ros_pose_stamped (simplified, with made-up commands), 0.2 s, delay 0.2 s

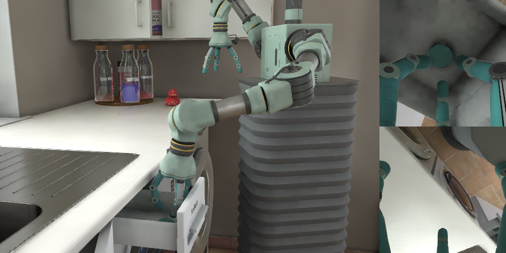R 280 -116 1224, 0 0 -100, 0 100 0, 142, tips 0 -82 147, 71 41 147, -71 41 147. L 545 518 912, 18 -6 -98, -78 -62 -11, 39, tips 0 28 146, 23 -13 146, -25 -14 146. Camera 619 1437 1309, -13 -97 -20, -99 14 -1
right_pose: {position: {x: 0.2805, y: -0.1157, z: 1.2238}, orientation: {x: 0.000, y: -1.000, z: 0.001, w: 0.002}}
right_gripper: {position: 0.1421}
right_thumb: {thumb_x: 0.0000, thumb_y: -0.0818, thumb_z: 0.1467}
right_index: {index_x: 0.0707, index_y: 0.0408, index_z: 0.1467}
right_middle: {middle_x: -0.0707, middle_y: 0.0408, middle_z: 0.1467}
left_pose: {position: {x: 0.5454, y: 0.5176, z: 0.9117}, orientation: {x: -0.894, y: 0.438, z: -0.097, w: 0.011}}
left_gripper: {position: 0.0394}
left_thumb: {thumb_x: 0.0000, thumb_y: 0.0279, thumb_z: 0.1463}
left_index: {index_x: 0.0233, index_y: -0.0133, index_z: 0.1463}
left_middle: {middle_x: -0.0246, middle_y: -0.0143, middle_z: 0.1464}

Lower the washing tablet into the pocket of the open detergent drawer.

right_pose: {position: {x: 0.2805, y: -0.1157, z: 1.2238}, orientation: {x: 0.000, y: -1.000, z: 0.000, w: 0.001}}
left_pose: {position: {x: 0.5391, y: 0.5203, z: 0.9698}, orientation: {x: -0.894, y: 0.438, z: -0.097, w: 0.011}}
left_gripper: {position: 0.0301}
left_thumb: {thumb_x: 0.0000, thumb_y: 0.0246, thumb_z: 0.1455}
left_index: {index_x: 0.0198, index_y: -0.0109, index_z: 0.1453}
left_middle: {middle_x: -0.0213, middle_y: -0.0124, middle_z: 0.1454}
